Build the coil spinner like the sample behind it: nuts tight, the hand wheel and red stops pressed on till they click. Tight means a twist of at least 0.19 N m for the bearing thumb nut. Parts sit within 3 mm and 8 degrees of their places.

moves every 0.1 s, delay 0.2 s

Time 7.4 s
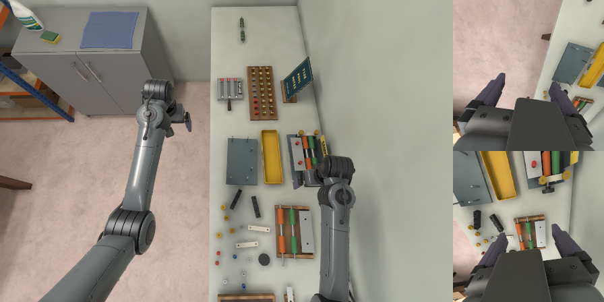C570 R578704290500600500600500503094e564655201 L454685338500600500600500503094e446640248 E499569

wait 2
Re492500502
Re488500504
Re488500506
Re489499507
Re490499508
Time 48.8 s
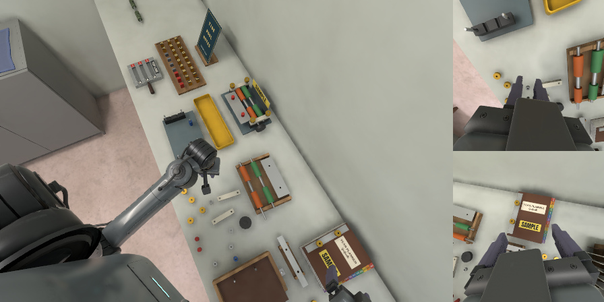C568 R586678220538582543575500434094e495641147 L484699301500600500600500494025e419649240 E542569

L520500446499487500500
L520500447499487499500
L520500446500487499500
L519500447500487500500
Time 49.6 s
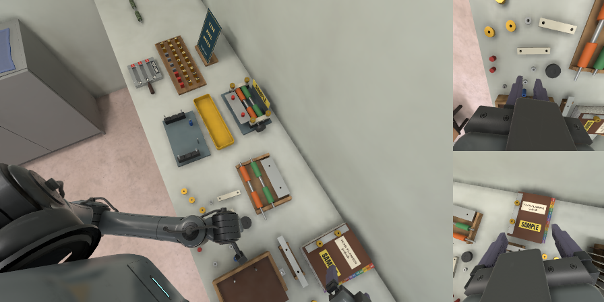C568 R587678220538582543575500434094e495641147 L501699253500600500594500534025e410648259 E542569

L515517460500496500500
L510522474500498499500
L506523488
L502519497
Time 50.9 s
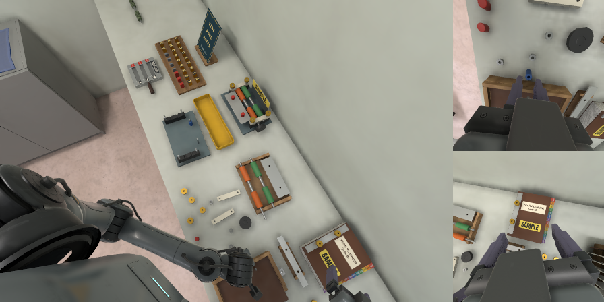C568 R587678220538582543575500434094e495641147 L509712231500600500591500542025e424651260 E542569

L500522500
L500519500
L500513500
L500506501
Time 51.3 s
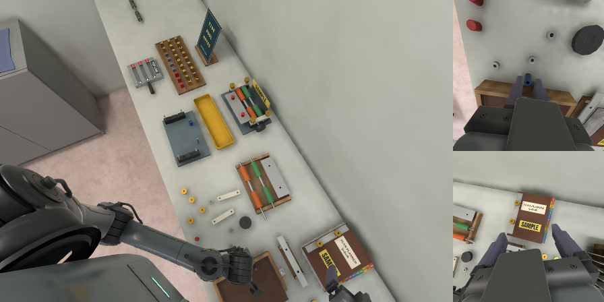C568 R587678220538582543575500434094e495641147 L509719231500600500591500542025e424651257 E542569

hold
L500500500
hold
L500500500500499500474
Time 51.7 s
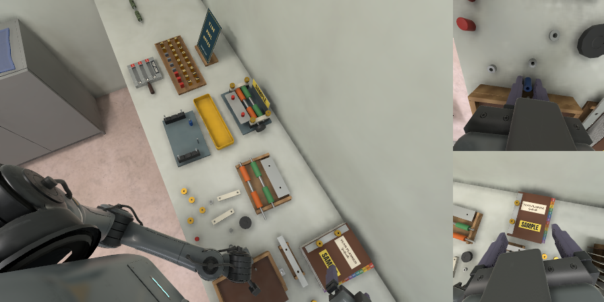C568 R587678220538582543575500434094e495641147 L509723231500600500591500542025e424651256 E542569

hold
hold
hold
hold
hold
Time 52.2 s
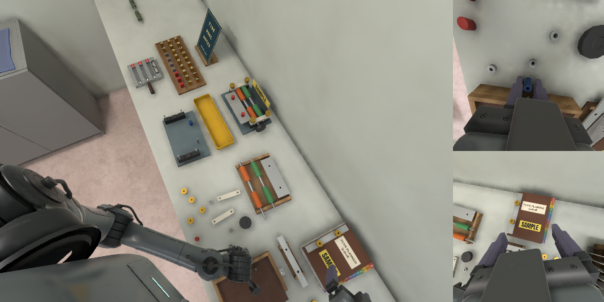C568 R587678220538582543575500434094e495641147 L509723231500600500590500543025e424651256 E542569

hold
hold
L500492500
L500482500
L500468503
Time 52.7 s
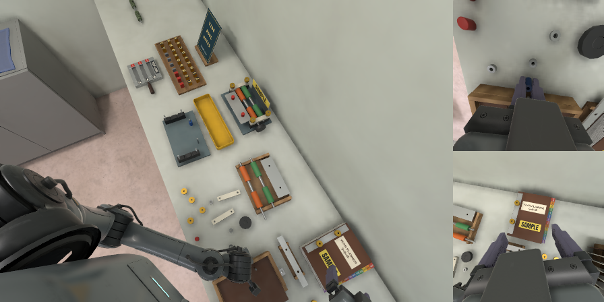C568 R587678220538582543575500434094e495641147 L509723231500600500590500543014e424651256 E542569

L498457507500501501500
L493457519500502501500
L488464533500503500500
L483479546500504500500e472495496
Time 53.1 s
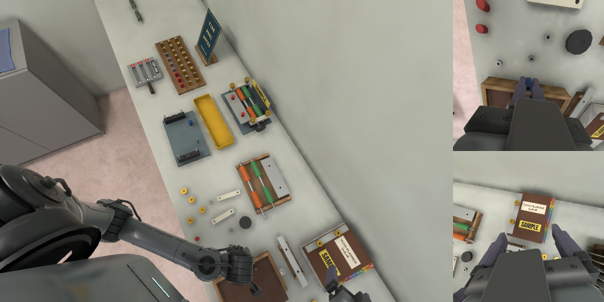C568 R587678220538582543575500434094e495641147 L509710232500600500591500542014e423651260 E542569

L481492554500505501500e470494487
L480498557500506501500
L481500558501507500500
L481501559501507500500
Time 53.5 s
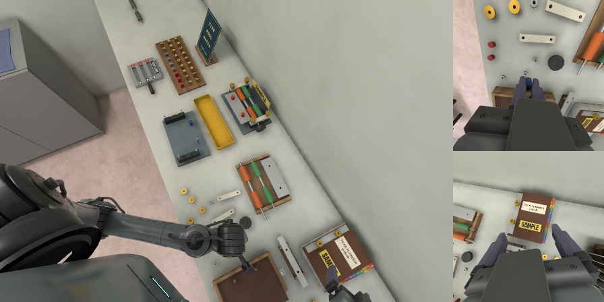C568 R586678220538582543575500434094e495641147 L502699251500600499593500537014e413649259 E542569

L480501559501507500500
L480501558501507500500
L480501558501507500500
L480501558500507500500
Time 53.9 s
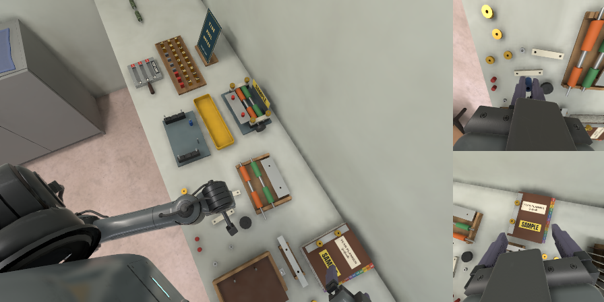C568 R587678220538582543575500434094e495641147 L494699277500600499596500527014e408647248 E542569

L481501558500507501500
L481501558501506501500
L481500559501506500500
L480500558501507500500
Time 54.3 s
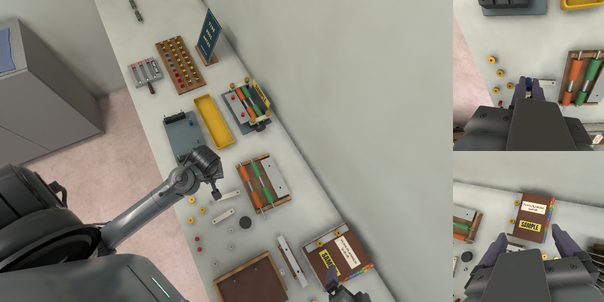C568 R587678220538582543575500434094e495641147 L485699302500600499599500517014e418649241 E542569

L481501557501506500500
L481501557500505500500
L483501553
L487507540501502501500
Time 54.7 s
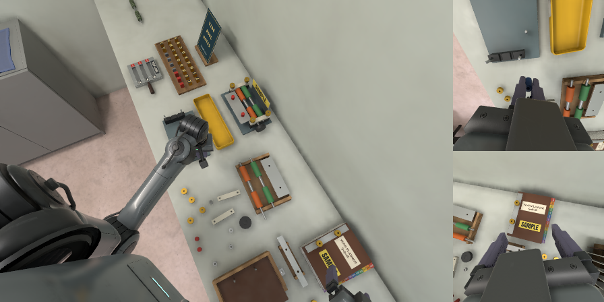C568 R587678220538582543575500434094e495641147 L476699327500600500600500507014e431651249 E542569

L491513526
L495515513
L499512504
L501506501
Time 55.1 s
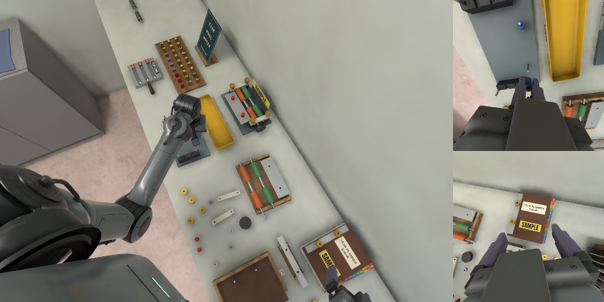C568 R586678220538582543575500434094e495641146 L470702345500600500600500504014e437651261 E542569

L500502500
hold
hold
hold
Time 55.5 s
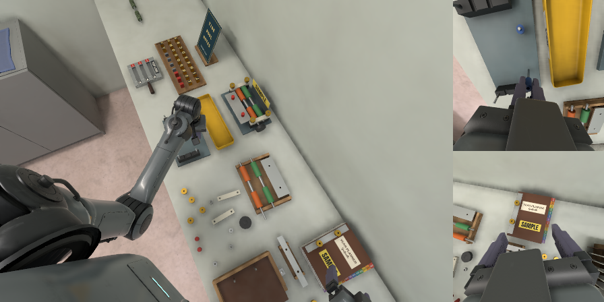C568 R587678220538582543575500434094e495641147 L470705346499600500600500504014e437651262 E542569

L501503500
L500506500
L500508500
L500509500
L500508500
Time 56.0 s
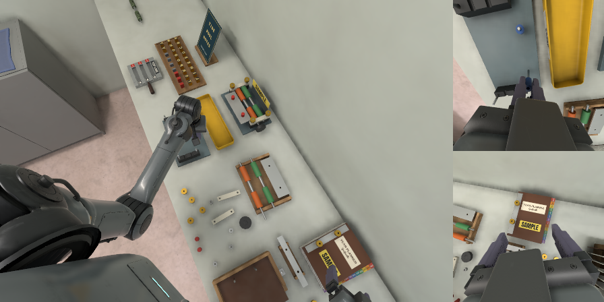C568 R587678220538582543575500434094e495641147 L470707346500600500600500504014e437651262 E542569

L500506500
L500504500
hold
hold
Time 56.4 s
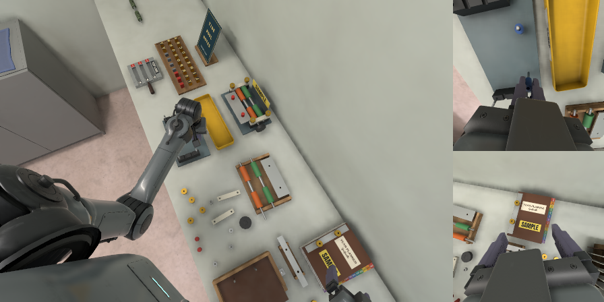C568 R587678220538582543575500434094e495641147 L470710346500600500600500504014e437651262 E542569

hold
L500505500
L500512500
L500517500
L500518500
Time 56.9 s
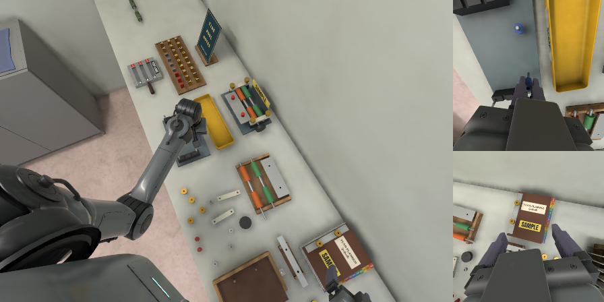C568 R587678220538582543575500434094e495641147 L470711346500600500600500504014e437651262 E542569

L500515500
L500511500
hold
hold
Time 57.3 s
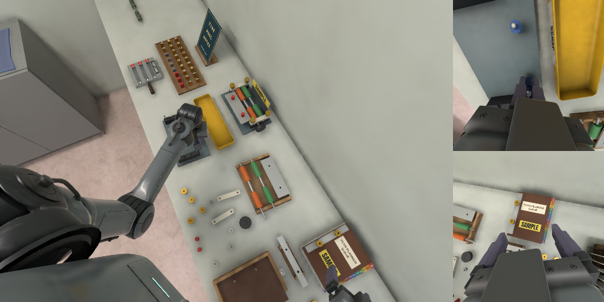C568 R587678220538582543575500434094e495641147 L470719347500600500600500504014e438651263 E542569

hold
L500501500500500500511
hold
hold
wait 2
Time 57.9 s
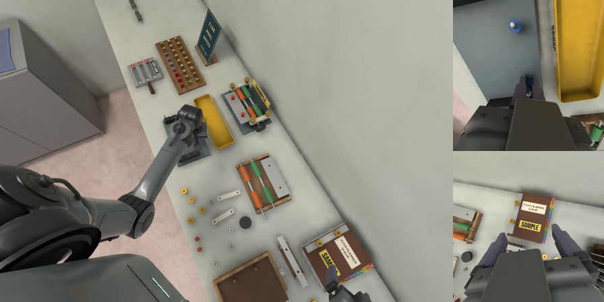C568 R587678220538582543575500434094e495641147 L470720347500600500600500504015e438651263 E542569

hold
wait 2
L500492500
L500483500
L501470499
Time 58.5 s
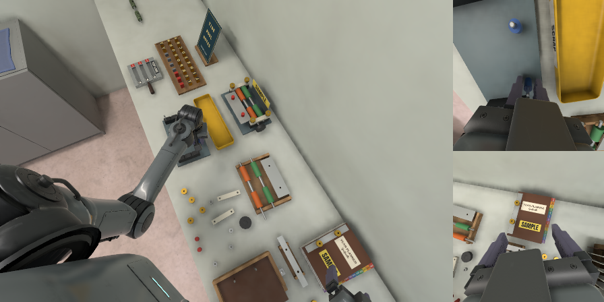C568 R587678220538582543575500434094e495641147 L470720346500600500600500504025e438651263 E542569

L504460496
L512461489499499500500
L522470480499498500500
L533484470500495500500
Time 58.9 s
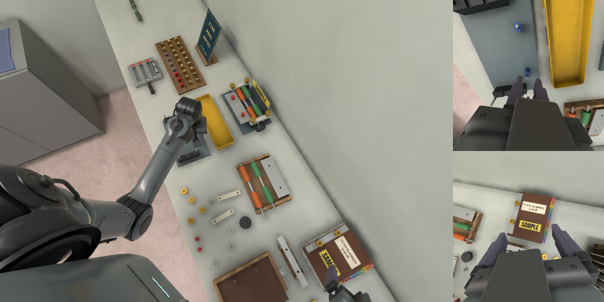C568 R586678220538582543575500434094e495641147 L471705345500600501600500504025e437651261 E542569

L541495463500493500500
L544499461499491500500
L544500461499490500500
L544500461500490499500
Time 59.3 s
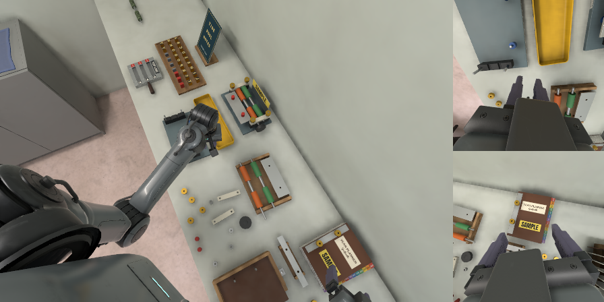C568 R587678220538582543575500434094e495641147 L487699331500600500599500512025e435652258 E542569

L544500460500491499500
L544500460500491500500
L544501462500490500500
L541505464500491499500
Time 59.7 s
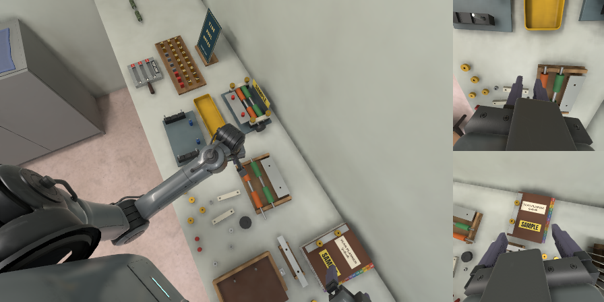C568 R587678220538582543575500434094e495641147 L506699314500600500596500527025e435652259 E542569

L537510466499494499500
L526516476499497500500
L515520487500498500500
L506518495
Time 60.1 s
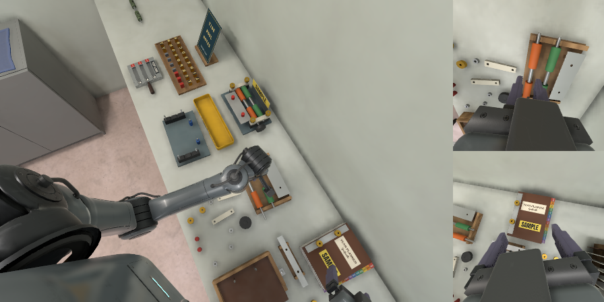C568 R587678220538582543575500434094e495641147 L523703298500600500593500538025e441651261 E542569

L501513498
hold
hold
L500500500
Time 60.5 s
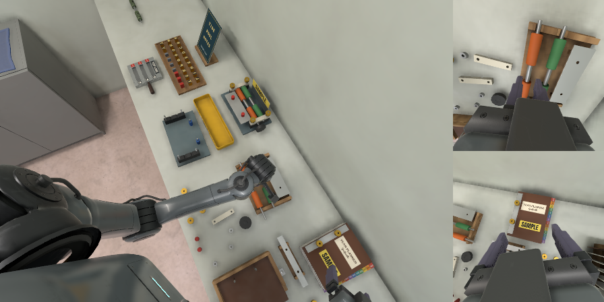C568 R587678220538582543575500434094e495641147 L526709296500600500592500539025e444651260 E542569

hold
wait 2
L500506501
L500513501500501500500
L500520500
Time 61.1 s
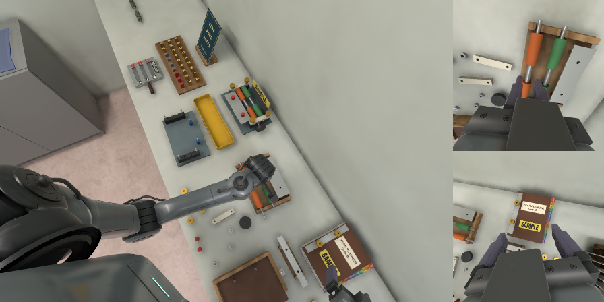C568 R587678220538582543575500434094e495641147 L526710296500600500592500539025e444651259 E542569

L499523500
L499519501
L500512501
L501505500
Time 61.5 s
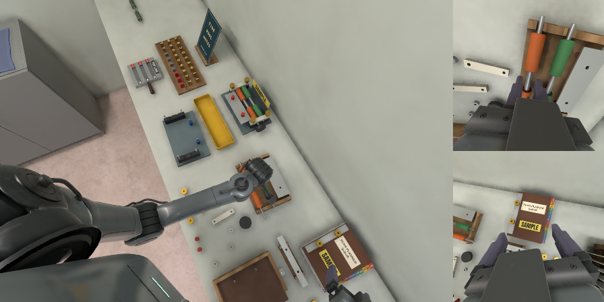C568 R587678220538582543575500434094e495641147 L525719296500600500592500538025e446651258 E542569

L500501500
hold
hold
hold
L500500500500500500474
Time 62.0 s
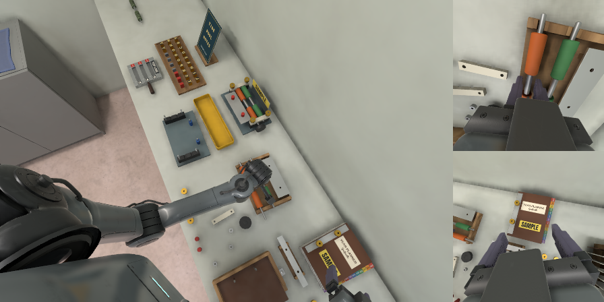C568 R586678220538582543575500434094e495641147 L525721296500600500592500538025e446651257 E542569

hold
hold
hold
hold
hold
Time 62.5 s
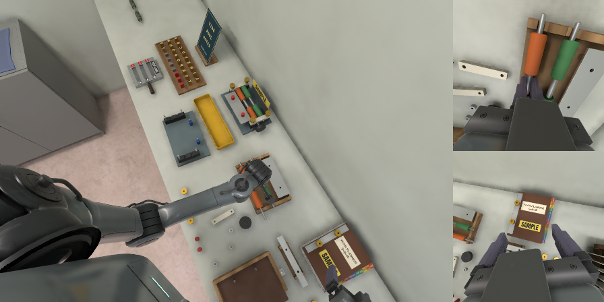C568 R587678220538582543575500434094e495641147 L525721296500600500592500538011e446651257 E542569

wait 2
L500492500
L500483500
L500468501
L498457503
L491459509500503500500
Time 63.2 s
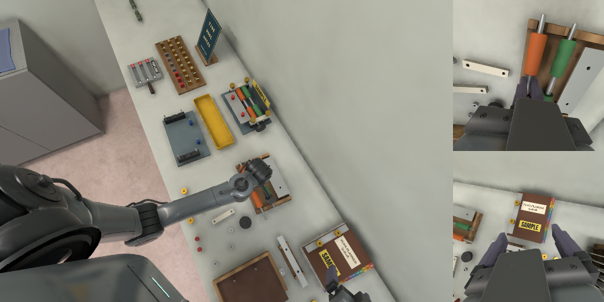C568 R587678220538582543575500434094e495641147 L525717296500600500592500538011e445651258 E542569

L481469515499508500500
L472483522499518500500
L469493526500528500500e487502489
L471499523501533500500e491501487
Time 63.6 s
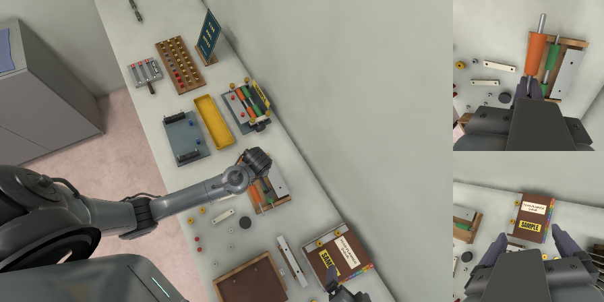C568 R587678220538582543575500434094e495641147 L521701300500600500595500533011e440651261 E542569

L475500520500535500500
L478500518500536501500
L479500518501536501500
L478499518500535500500
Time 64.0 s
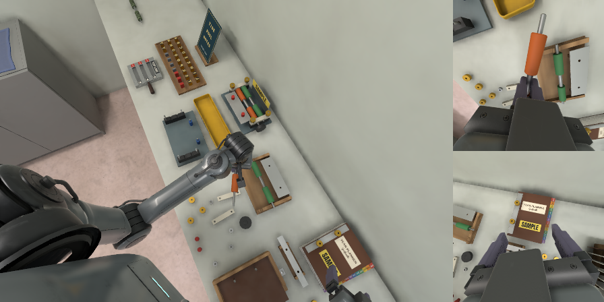C568 R586678220538582543575500434094e495641147 L508699310501600499599499485011e437652256 E542569

L478499518500535500500
L478500518500536500500
L479500518500536500500
L479499518500536500500
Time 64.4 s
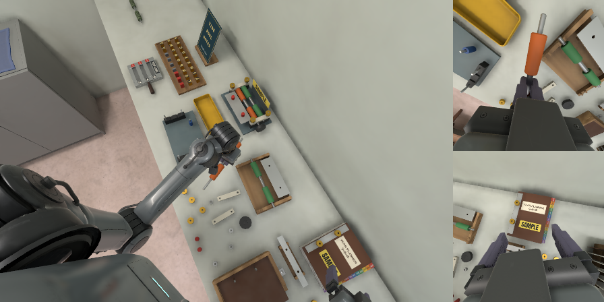C568 R587678220538582543575500434094e495641147 L499699318500600500577500436011e437652253 E542569

L478499518501536500500
L478499518501536500500
L478499518500535500500
L479499518500535500500
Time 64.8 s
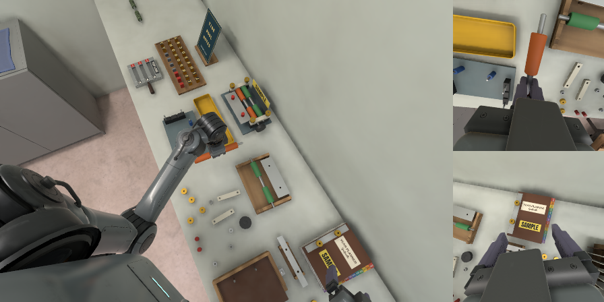C568 R587678220538582543575500434094e495641147 L489699326500600500531500405011e441651251 E542569

L479500518500536501500
L478500518500536501500
L478499518500536500500
L478499518500536500500
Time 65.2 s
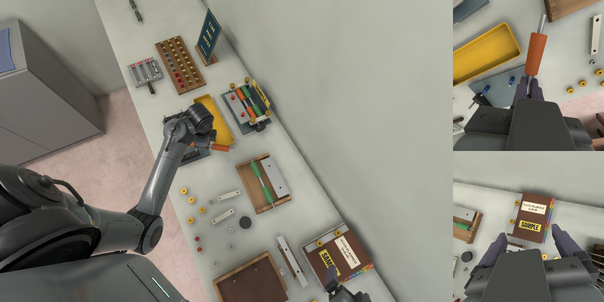C568 R587678220538582543575500434094e495641147 L479699334500600500477500403011e445651254 E542569

L477499519501536500500
L474499522501535500500
L470500524500533500500
L470505524500524500500
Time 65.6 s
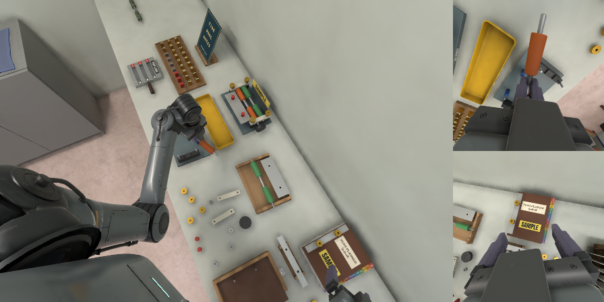C568 R587678220538582543575500434094e495641147 L469699342500600500429500430011e449650260 E542569

L474511522500514500500
L482520514500507500500
L492525506
L498521501
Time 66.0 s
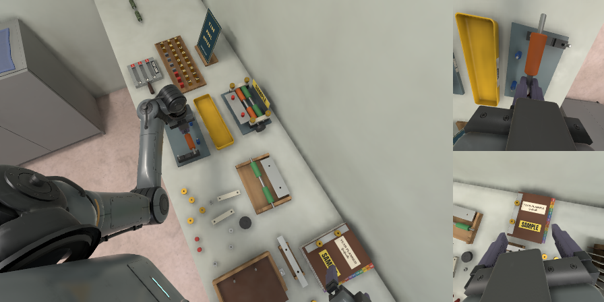C568 R587678220538582543575500434094e495641147 L457702352500600500408500460011e447649270 E542569

L500513500
L501506500
hold
hold
